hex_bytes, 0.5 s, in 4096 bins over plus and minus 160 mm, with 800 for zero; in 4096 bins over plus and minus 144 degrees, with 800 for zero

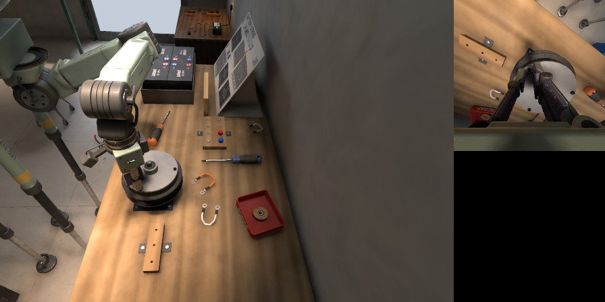R -194 518 366, 0 100 0, -55 0 84, 14. Camera 636, 5 73 68, 100 -7 0

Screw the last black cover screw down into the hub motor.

82D844800800800470E23
